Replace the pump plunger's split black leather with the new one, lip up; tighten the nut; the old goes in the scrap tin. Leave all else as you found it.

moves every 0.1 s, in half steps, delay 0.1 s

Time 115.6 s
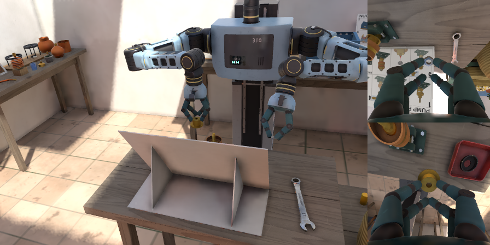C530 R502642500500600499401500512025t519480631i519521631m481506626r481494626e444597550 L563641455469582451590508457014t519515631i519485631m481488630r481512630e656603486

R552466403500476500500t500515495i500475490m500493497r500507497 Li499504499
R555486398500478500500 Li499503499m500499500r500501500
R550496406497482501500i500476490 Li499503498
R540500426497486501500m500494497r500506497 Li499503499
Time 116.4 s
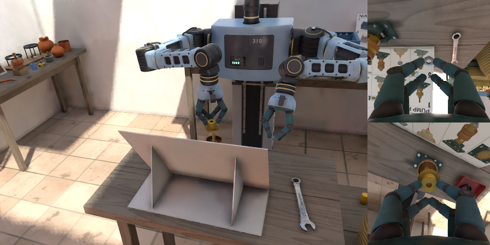C530 R514634476500600501400500491025t519480631i519521631m481506627r481494627e461593529 L563641455469582452590508457014t519515631i519485631m481488630r481512630e656603486

R502502497m500494497r500506497 Li499505498
Rt500515495i500475490m500493497r500507497 Li499504499
Li499505499
Lt500496499i499505498m500501500r500499500
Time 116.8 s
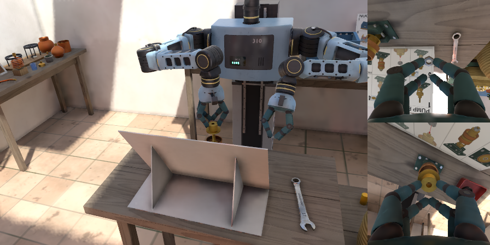C530 R515635474500600500400500491025t519480631i519521631m481506626r481494626e461593528 L563641455469582452590508457013t519515631i519485631m481490629r481510629e656603486

Li499506498
Li499506498
Lt500497499i499505498m500499500r500501500
Rt500514495i500476490m500494497r500506497 Li499504499m500498501r500502501
Lt500498499i499503499
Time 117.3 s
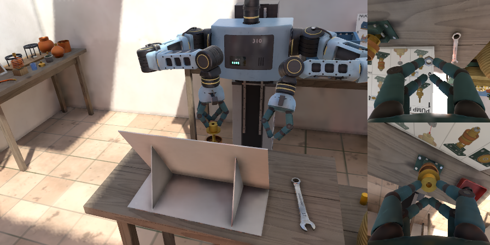C530 R515635474500600500400500491025t519480631i519521631m481506626r481494626e461593528 L563641455469582452590508457013t519515631i519485631m481490629r481509629e656603486

R499500502 Li499503499m500498501r500502501
R499506502 Li499503499
R498510503 Lt500498500i499503499
R500512504 Li499505499m500501500r500499500
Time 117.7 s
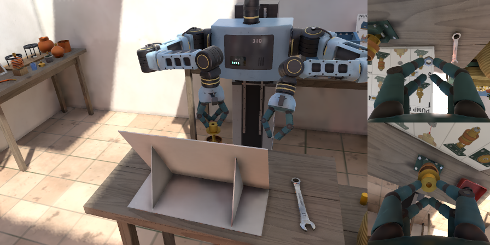C530 R515636474500600500400500491025t519480631i519521631m481506626r481494626e461593528 L563641455469582452590508457014t519515631i519485631m481488630r481511630e656603486

R501512503 Lt500497499i499505498
R501514503 Li499504499
R501512503 Lt500498499i499503499m500499500r500501500
Li499503499
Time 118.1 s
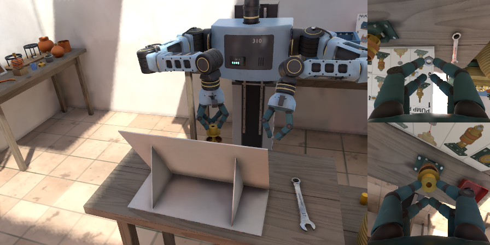C530 R515638474500600500400500491025t519480631i519521631m481506626r481494626e461594528 L563641455469582452590508457013t519515631i519485631m481489630r481511630e656603486

R499504502 Li499503499
Li499503499m500499500r500501500
Li499503499
Li499504499m500501500r500499500
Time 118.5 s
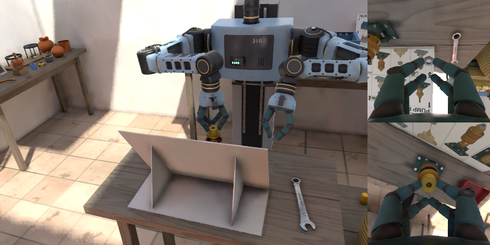C530 R515639474500600500400500491025t519480631i519521631m481506626r481494626e461595528 L563641455469582452590508457014t519515631i519485631m481488630r481512630e656603486

Lt500497499i499505498
R500502504 Li499505498m500502499r500498499
R500512504 Li499505498
R500522504 Li499504499m500500499r500500499
R501528503 Li499504499
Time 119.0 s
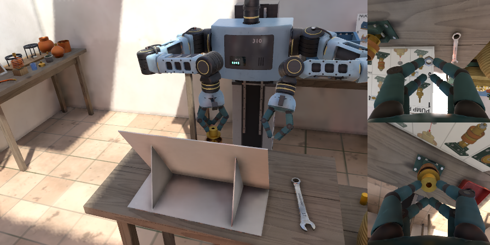C530 R515640474500600500400500491025t519480631i519521631m481506626r481494626e461595528 L563641455469582452590508457013t519515631i519485631m481489630r481511630e656603486

R499528502 Li499505498m500501500r500499500
R499524502 Lt500496499i499507498m500503500r500497500
R499520502 Lt500495498i499509497m500504499r500496499
R499516502 Li499508497
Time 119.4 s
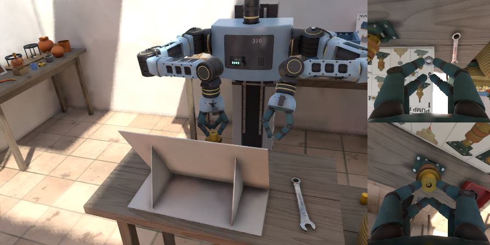C530 R515645474500600500400500491025t519480631i519521631m481506626r481494626e461597529 L563641455469582452590508457013t519515631i519485631m481490629r481510629e656603486

R500512504 Lt500496499i499506498m500499500r500501500
Lt500497500i499505499
R500504504 Lt500498500i499504499m500497501r500503501
Li499503499m500497501r500503501
